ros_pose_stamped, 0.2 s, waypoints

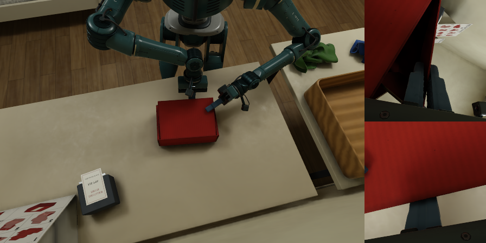R 409 16 104, 25 3 -97, 13 -99 0, 0. L 447 87 117, 60 -77 -19, 30 0 95, 7. Base. Camera 832 0 896, -38 -2 -92, -8 100 1
right_pose: {position: {x: 0.4092, y: 0.0158, z: 0.1036}, orientation: {x: -0.990, y: -0.064, z: -0.128, w: 0.009}}
right_gripper: {position: 0.0000}
left_pose: {position: {x: 0.4465, y: 0.0868, z: 0.1170}, orientation: {x: 0.695, y: 0.337, z: 0.133, w: 0.621}}
left_gripper: {position: 0.0065}
base: {forward: 0.0000, left: 0.0000, turn_left: 0.000}

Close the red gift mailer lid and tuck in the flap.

right_pose: {position: {x: 0.3989, y: 0.0156, z: 0.1272}, orientation: {x: -0.989, y: -0.063, z: -0.130, w: 0.010}}
left_pose: {position: {x: 0.4449, y: 0.0859, z: 0.1161}, orientation: {x: 0.695, y: 0.328, z: 0.136, w: 0.625}}
left_gripper: {position: 0.0041}
base: {forward: -0.0001, left: -0.0001, turn_left: 0.000}
